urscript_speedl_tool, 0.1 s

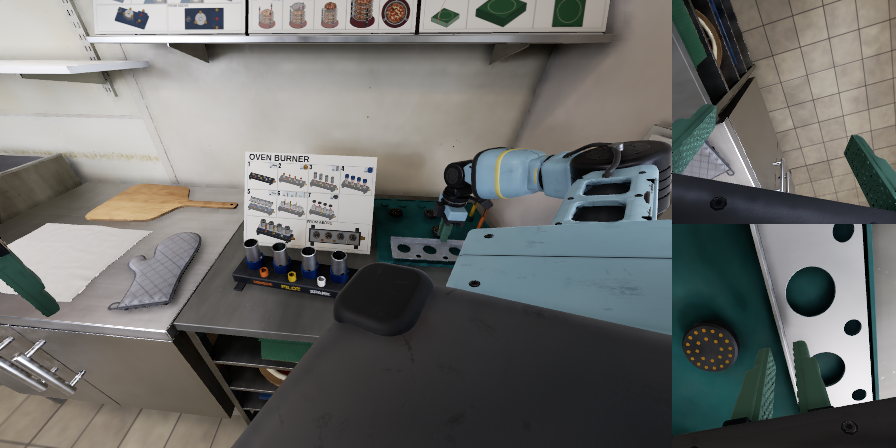R 339 482 603, 0 100 -1, -9 0 -100, 17. L -314 196 94, 0 100 0, -57 0 -82, 110. Base. Head -55 36. Camera 537, 0 59 81, 100 0 0

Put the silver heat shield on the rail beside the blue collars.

speedl(in_tool([0.003, 0.009, 0.044, 0.00, 0.00, 0.00]), a=5) # right
rq_move(215) # right
speedl(in_tool([0.000, 0.000, 0.000, 0.00, 0.00, 0.00]), a=5) # left
rq_move(0) # left
set_base([0.000, 0.000, 0.00])
set_head([0.00, 0.00])
